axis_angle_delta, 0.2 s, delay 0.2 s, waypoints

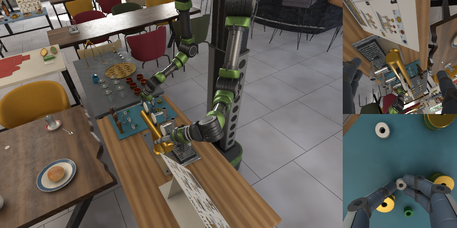R 402 -245 11, -1 1 -100, -74 67 1, 11, tips 0 -14 145, 12 14 146, -12 14 147. L 584 359 293, 7 -54 -84, 83 -44 35, 126, tips 0 75 146, 12 -74 147, -12 -74 147. Base. Camera 893 893 1003, -39 -65 -66, -82 57 -8

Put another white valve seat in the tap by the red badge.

right position: 0.0 0.0 1.4; rotation: -0.46 -0.62 0.63 0.6; gripper: 0.0; thumb: 0.0 0.4 -0.1; index: 0.0 -0.4 -0.1; middle: 0.0 -0.3 0.0
left position: 0.0 0.0 0.0; rotation: 0.89 -0.46 0.00 0.5; thumb: 0.0 0.0 -0.1; index: 0.0 0.0 0.0; middle: 0.0 -0.1 0.0
base: 0.1 0.0 0.0
